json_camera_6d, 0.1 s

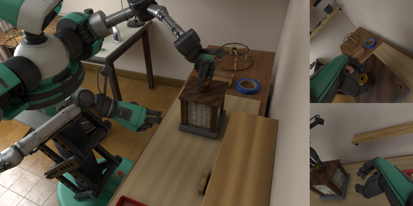R -5 34 752, 56 9 82, 76 34 -55, 20, tips 15 30 124, 24 64 125, 7 64 125, -10 40 66, -22 39 59. L 189 -86 872, 11 78 62, -57 56 -60, 33, tips 15 -22 125, 23 -69 125, 6 -70 126, -10 -40 66, -21 -39 59. Base. Camera 1533, -10 -77 -63
{"right": {"position": [-0.005, 0.034, 0.752], "rotation": [0.332, -0.935, -0.127, 0.758, 0.345, -0.554], "gripper": 0.020, "thumb": [0.015, 0.030, 0.124], "index": [0.024, 0.064, 0.125], "middle": [0.007, 0.064, 0.125], "ring": [-0.010, 0.040, 0.066], "little": [-0.022, 0.039, 0.059]}, "left": {"position": [0.189, -0.086, 0.872], "rotation": [0.811, 0.291, -0.507, -0.575, 0.557, -0.600], "gripper": 0.033, "thumb": [0.015, -0.022, 0.125], "index": [0.023, -0.069, 0.125], "middle": [0.006, -0.070, 0.126], "ring": [-0.010, -0.040, 0.066], "little": [-0.021, -0.039, 0.059]}, "base": [0.000, 0.000, 0.000]}

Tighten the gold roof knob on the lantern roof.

{"right": {"position": [-0.004, 0.034, 0.752], "rotation": [0.331, -0.935, -0.127, 0.758, 0.344, -0.554], "gripper": 0.020, "thumb": [0.015, 0.030, 0.124], "index": [0.024, 0.064, 0.125], "middle": [0.006, 0.064, 0.125], "ring": [-0.010, 0.040, 0.066], "little": [-0.022, 0.039, 0.060]}, "left": {"position": [0.188, -0.085, 0.872], "rotation": [0.967, 0.066, -0.244, -0.230, 0.630, -0.742], "gripper": 0.026, "thumb": [0.015, -0.029, 0.123], "index": [0.023, -0.067, 0.124], "middle": [0.006, -0.068, 0.124], "ring": [-0.010, -0.040, 0.065], "little": [-0.021, -0.039, 0.059]}, "base": [0.000, 0.000, 0.000]}
